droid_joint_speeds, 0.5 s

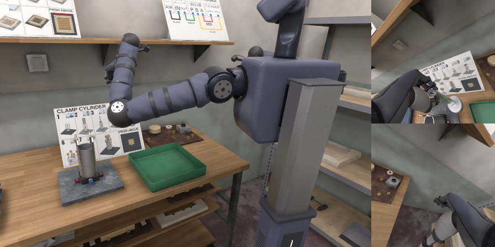R joints 84 34 -69 116 -125 102 -104, 522 -93 368, 0 0 -100, 100 -7 0, 96, tips 15 -12 123, 21 106 124, 4 106 125, -13 107 122, -28 104 102. L joints 6 70 33 113 53 -106 38, 417 552 409, 2 0 -100, -78 -62 -2, 10, tips 15 -34 124, 22 -62 126, 3 -56 125, -12 -52 122, -27 -55 109. Torso joints 809. Camera -652 519 647, 90 -24 -37, -24 -97 4

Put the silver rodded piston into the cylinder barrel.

[0.01, 0.00, 0.00, -0.01, 0.01, 0.00, 0.00, 0.00, 0.000, 0.000, 0.000, 0.000, 0.000, 0.000, 0.000, 0.000, 0.000, 0.000, 0.000, 0.000, 0.000, 0.000, 0.000, -0.23, -0.05, 0.67, -0.28, -0.30, -0.24, -0.32, 1.00, 0.000, 0.000, 0.000, 0.000, 0.000, 0.000, 0.000, 0.000, 0.000, 0.000, 0.000, 0.000, 0.000, 0.000, 0.000, -0.003]
